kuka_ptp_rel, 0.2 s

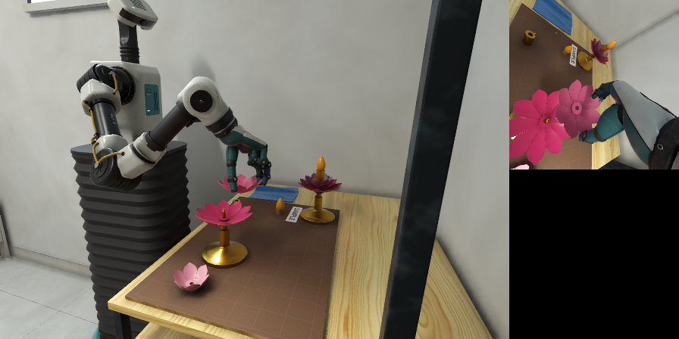R joints 35 33 103 56 -99 -45, 536 -339 206, 21 -17 -96, 55 84 -3, 71, tips 15 0 125, 24 87 125, 6 85 125, -10 43 56, -22 42 51. Torso joints 387. Base. Camera 696 -953 407, -23 94 -26, 97 24 1

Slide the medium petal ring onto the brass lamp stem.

PTP_REL {A1 -5.29, A2 6.55, A3 2.88, A4 5.83, A5 4.45, A6 2.97}
GRIP(56.1)
SET_thumb({thumb_x -1.1, thumb_y -0.1, thumb_z 0.0})
